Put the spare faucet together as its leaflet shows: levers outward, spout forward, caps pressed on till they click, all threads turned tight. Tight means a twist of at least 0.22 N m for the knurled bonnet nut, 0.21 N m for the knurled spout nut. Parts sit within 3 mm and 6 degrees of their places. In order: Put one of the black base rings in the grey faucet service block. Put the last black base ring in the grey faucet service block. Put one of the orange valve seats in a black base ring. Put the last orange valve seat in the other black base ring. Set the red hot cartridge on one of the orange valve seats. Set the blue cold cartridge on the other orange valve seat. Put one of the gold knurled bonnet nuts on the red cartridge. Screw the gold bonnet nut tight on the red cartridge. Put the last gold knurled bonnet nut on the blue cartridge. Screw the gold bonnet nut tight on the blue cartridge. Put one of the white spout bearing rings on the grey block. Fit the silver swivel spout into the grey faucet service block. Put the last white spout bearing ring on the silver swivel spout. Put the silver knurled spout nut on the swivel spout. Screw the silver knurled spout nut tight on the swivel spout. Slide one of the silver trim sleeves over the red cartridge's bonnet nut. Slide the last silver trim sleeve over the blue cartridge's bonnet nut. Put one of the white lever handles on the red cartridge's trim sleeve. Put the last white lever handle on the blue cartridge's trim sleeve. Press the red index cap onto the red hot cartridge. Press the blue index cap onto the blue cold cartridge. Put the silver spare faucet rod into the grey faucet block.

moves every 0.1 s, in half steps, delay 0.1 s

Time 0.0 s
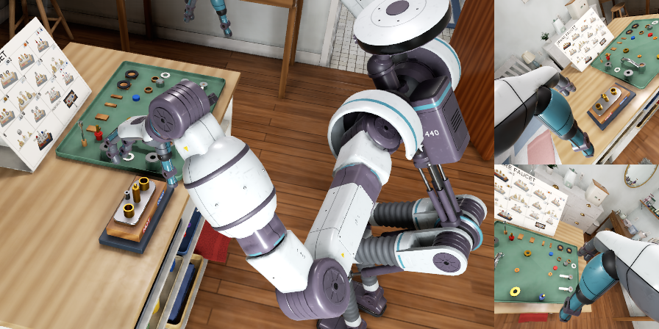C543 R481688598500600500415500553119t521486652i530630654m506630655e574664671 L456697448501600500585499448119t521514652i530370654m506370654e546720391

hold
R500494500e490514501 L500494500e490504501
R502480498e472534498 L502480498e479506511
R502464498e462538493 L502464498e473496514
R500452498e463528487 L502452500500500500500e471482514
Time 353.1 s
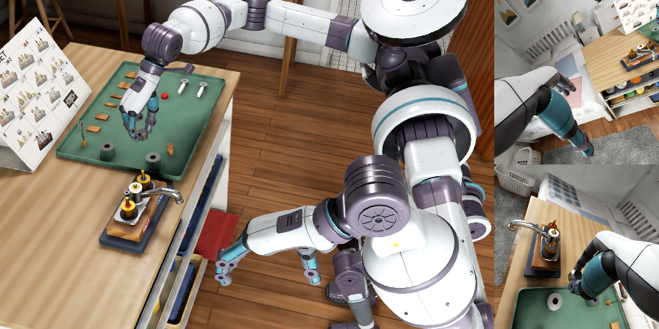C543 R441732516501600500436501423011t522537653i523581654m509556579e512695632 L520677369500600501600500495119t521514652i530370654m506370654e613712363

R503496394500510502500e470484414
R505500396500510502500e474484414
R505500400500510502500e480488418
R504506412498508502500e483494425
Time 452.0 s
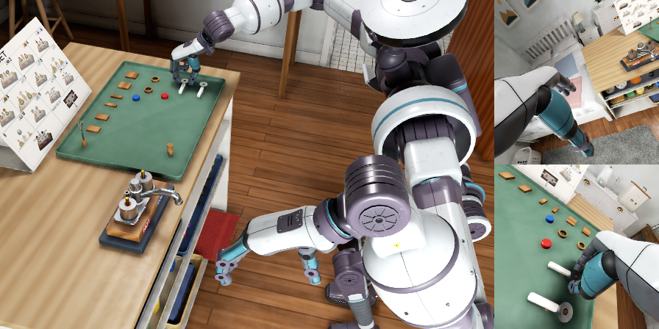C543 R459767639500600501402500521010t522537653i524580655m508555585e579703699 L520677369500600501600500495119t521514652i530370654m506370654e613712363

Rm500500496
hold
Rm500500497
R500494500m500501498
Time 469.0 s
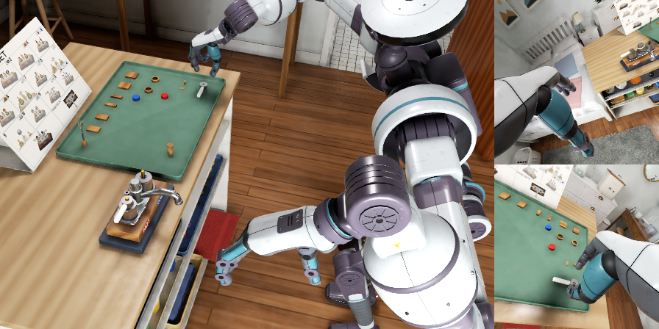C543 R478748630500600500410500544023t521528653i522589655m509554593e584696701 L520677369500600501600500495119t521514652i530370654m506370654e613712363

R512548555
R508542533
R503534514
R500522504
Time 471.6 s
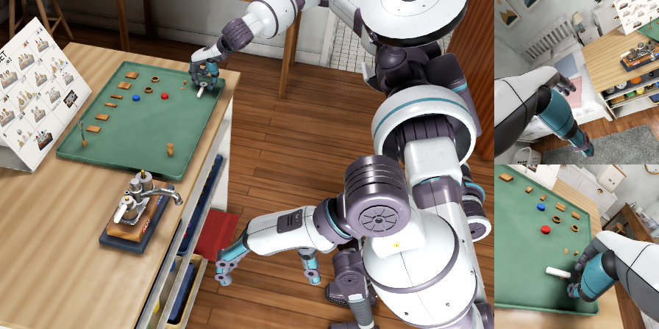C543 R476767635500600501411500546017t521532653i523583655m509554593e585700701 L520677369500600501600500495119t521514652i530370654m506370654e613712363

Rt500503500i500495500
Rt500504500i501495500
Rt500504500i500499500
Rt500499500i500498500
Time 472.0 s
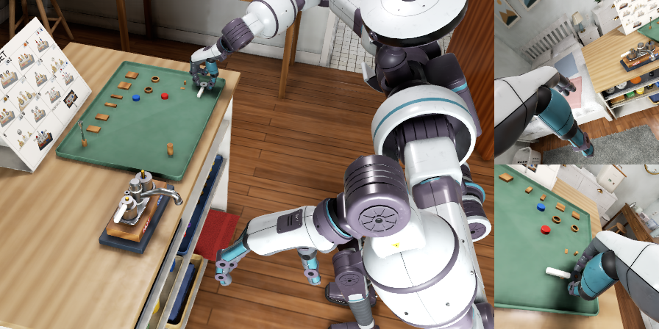C543 R476767635500600501411500546012t521535653i523580655m509554593e585700701 L520677369500600501600500495119t521514652i530370654m506370654e613712363

Rt500505499i501492498m500500499
Rt501511497i502486496m500500496
Rt502516495i503482494
Rm500500496
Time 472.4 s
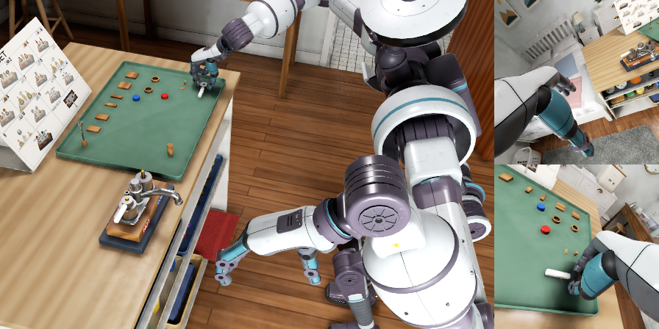C543 R476767635500600501411500546010t521536653i523578655m509554590e585700701 L520677369500600501600500495119t521514652i530370654m506370654e613712363

Rt502516496m500500496
Rm500500496
Rm500500496
Rm500500496
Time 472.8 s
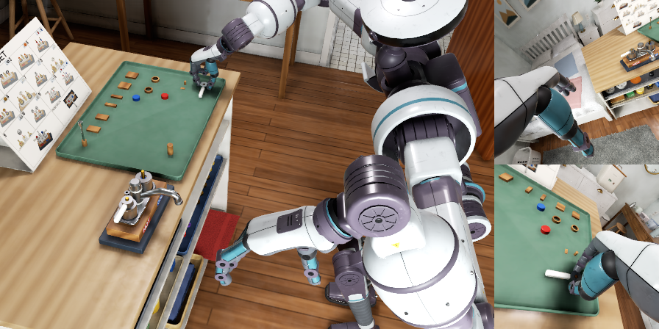C543 R476767635500600501411500546010t521536653i524578655m509554585e585700701 L520677369500600501600500495119t521514652i530370654m506370654e613712363

hold
Rm500500496
hold
hold
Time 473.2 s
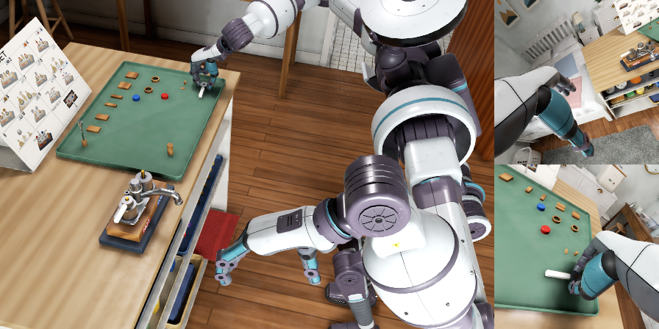C543 R476767635500600501411500546010t521536653i524578655m509555581e585700701 L520677369500600501600500495119t521514652i530370654m506370654e613712363

R500488498t503516496m500501498
R500476498
R500466496500498500500
R499458490500494500500
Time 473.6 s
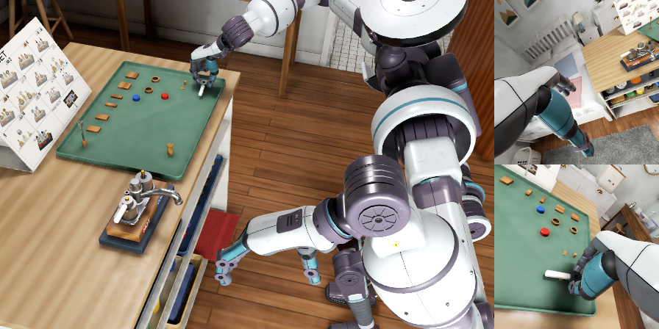C543 R476763635500600501411500545010t521536653i524577655m509555579e585699701 L520677369500600501600500495119t521514652i530370654m506370654e613712363

R494450470500482500500
R487446449500468500500
R483452429500456500500e476484492
R482458419500448500500e471484490
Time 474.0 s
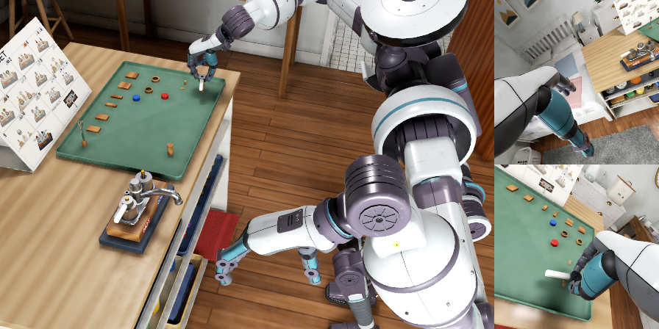C543 R474752624500600501403499525010t521536653i524577655m509555579e581697700 L520677369500600501600500495119t521514652i530370654m506370654e613712363

R480466412500444500500e463488485
R480472410498444498500e455492481
R480474408498444500500e453492479
R480480408498442500500e453494479
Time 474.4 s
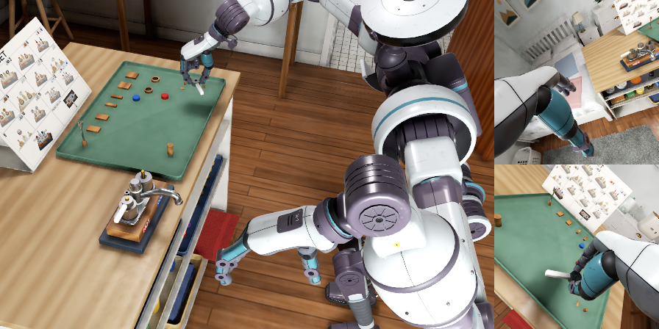C543 R469746605500600502401500483010t521536653i524577655m509555579e572694696 L520677369500600501600500495119t521514652i530370654m506370654e613712363

R480478408496442500500e444494470
R480480408496442500500e440496466
R480484408498442500500e436498462
R478484408498442500500e433498455
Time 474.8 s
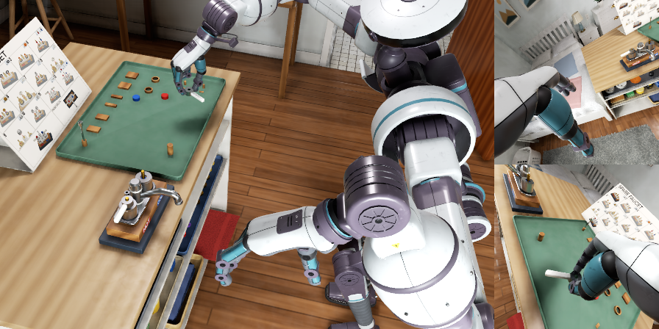C543 R465741585499600501418500443010t521536653i524577655m509555579e559693689 L520677369500600501600500495119t521514652i530370654m506370654e613711363

R480488408498442498500e427504449
R478488408498442500500e426504443
R478490408498442500500
R478486406498442500500
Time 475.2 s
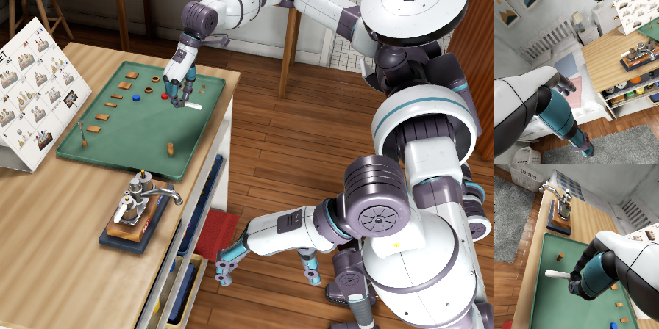C543 R460738566499600501449500414010t521536653i524577655m509555579e543694676 L520677369500600501600500495119t521514652i530370654m506370654e613711363

R482492407498442498500
R480490408498442498500e422508412
R478490408500444500500
R480490408500444500500
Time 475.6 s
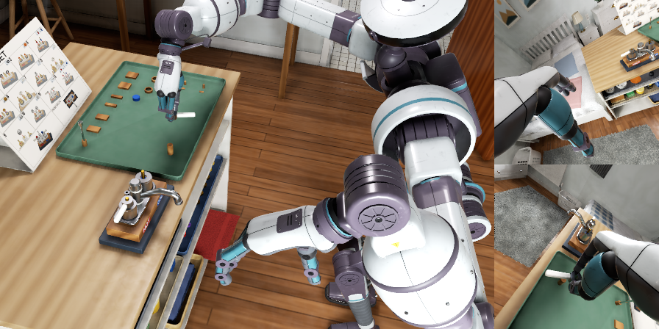C543 R456736546500600500490500400010t521536653i524577655m509555579e526696658 L520678370500600501600500495119t521514652i530370654m506370654e613712363

R480490406500442500500t504517496i502485496
R480494406500442500500e434504375
R480496406500442500500e441496368
R480494406500442500500e449492362
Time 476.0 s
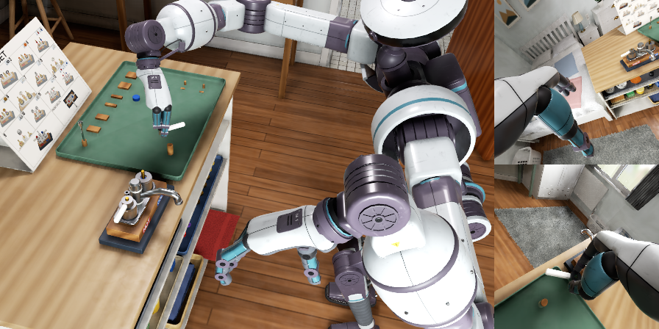C543 R452734526500600499534499406010t522537653i523578655m509555579e512698631 L520677369500600501600500495119t521514652i530370654m506370654e613711363

R480496408502444500500e456490353
R480494408502444502500t502515496i502483495e463484341
R480494410502446502500e477478340
R482498417502448502500e487474337
